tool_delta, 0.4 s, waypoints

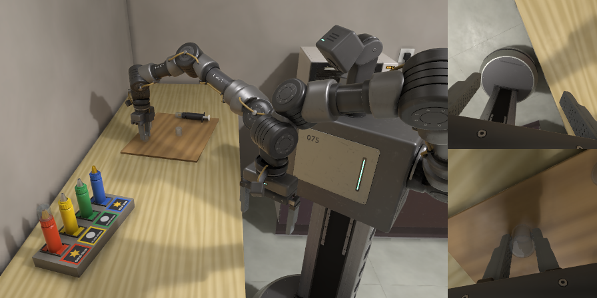R -335 709 1365, 0 100 0, 40 0 92, 29. L 104 529 622, 0 100 0, -79 0 62, 110. Base. Camera 742, 1 49 87, 100 -1 0

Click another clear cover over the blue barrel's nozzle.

R493476479500500500471 L500500500
